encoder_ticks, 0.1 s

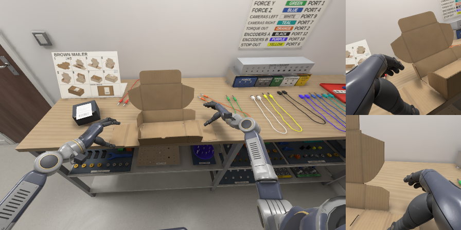R joints 49 32 -42 78 67 -44 -6, 639 -235 950, 39 63 -68, 92 -18 36, 96, tips 15 -12 123, 21 106 124, 4 107 125, -12 107 122, -27 101 104. L joints 91 52 -98 103 101 -25 -30, 516 219 981, 41 -53 -74, -80 17 -57, 88, tips 15 5 125, 21 -98 125, 4 -98 125, -12 -99 122, -28 -99 105. Torso joints 604. Base. Head -5 44. Camera 115 -7 1470, 72 -6 -70, -9 -100 0
2600,2408,1575,2932,2811,1551,1983,96,15,-12,123,21,106,124,4,107,125,-12,107,122,-27,101,104,3080,2644,935,3215,3201,1767,1706,88,15,5,125,21,-98,125,4,-98,125,-12,-99,122,-28,-99,105,604,0,0,2048,1990,2549

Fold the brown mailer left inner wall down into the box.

2597,2424,1564,2947,2752,1529,2043,96,16,-13,123,21,107,124,4,107,125,-12,106,122,-28,104,102,3034,2724,913,3217,3129,1815,1844,88,15,4,124,21,-98,125,4,-99,125,-12,-99,122,-28,-99,105,605,0,0,2048,1990,2549
